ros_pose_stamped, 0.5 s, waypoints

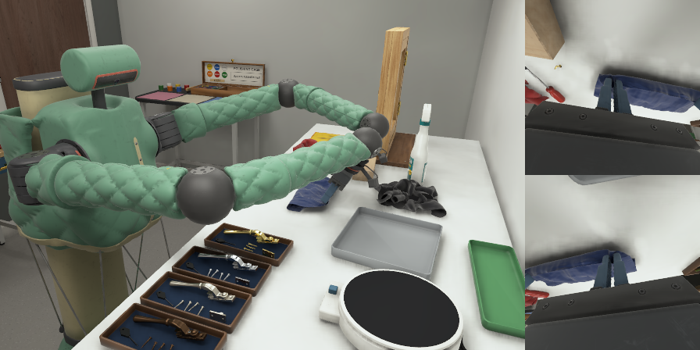R 737 201 41, -47 -3 -88, 6 -100 0, 7. L 724 380 41, -47 -2 -88, 6 -100 0, 6. Base. Camera 1042 -834 558, -41 82 -39, 89 45 0
right_pose: {position: {x: 0.7370, y: 0.2010, z: 0.0413}, orientation: {x: 0.970, y: 0.027, z: -0.243, w: 0.007}}
right_gripper: {position: 0.0067}
left_pose: {position: {x: 0.7236, y: 0.3799, z: 0.0414}, orientation: {x: 0.970, y: 0.028, z: -0.243, w: 0.005}}
left_gripper: {position: 0.0064}
base: {forward: 0.0000, left: 0.0000, turn_left: 0.000}

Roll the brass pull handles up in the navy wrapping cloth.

right_pose: {position: {x: 0.7413, y: 0.2015, z: 0.0263}, orientation: {x: 0.970, y: 0.027, z: -0.243, w: 0.007}}
right_gripper: {position: 0.0257}
left_pose: {position: {x: 0.7285, y: 0.3799, z: 0.0263}, orientation: {x: 0.970, y: 0.028, z: -0.243, w: 0.004}}
left_gripper: {position: 0.0114}
